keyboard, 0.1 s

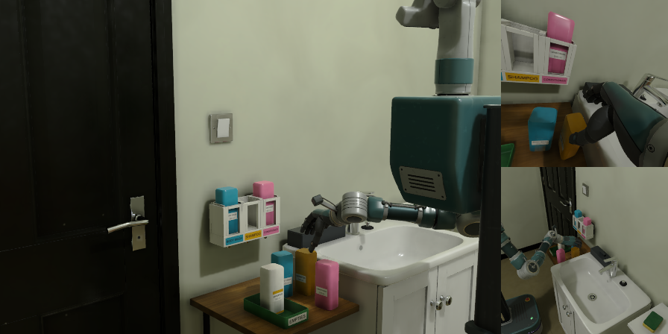R 175 469 1592, -43 87 24, -13 -32 94, 82, tips 15 -1 125, 21 95 126, 4 95 126, -13 96 121, -27 93 108. Base. Camera 1384, 0 15 99, 100 1 0

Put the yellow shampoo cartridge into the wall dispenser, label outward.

> q2 x1
